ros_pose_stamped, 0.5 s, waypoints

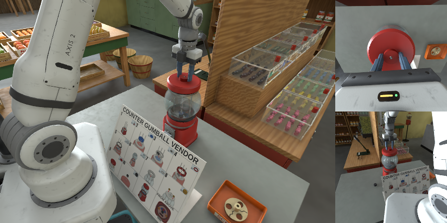R 549 232 362, 0 1 -100, 42 -91 -1, 43. Base. Camera 191 -361 722, 34 70 -63, 91 -42 2
pose: {position: {x: 0.5490, y: 0.2322, z: 0.3618}, orientation: {x: -0.977, y: -0.215, z: 0.001, w: 0.004}}
gripper: {position: 0.0434}
base: {forward: 0.0000, left: 0.0000, turn_left: 0.000}

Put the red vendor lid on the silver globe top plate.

pose: {position: {x: 0.5489, y: 0.2323, z: 0.3509}, orientation: {x: -0.977, y: -0.215, z: 0.001, w: 0.004}}
gripper: {position: 0.0334}
base: {forward: 0.0001, left: 0.0000, turn_left: 0.000}
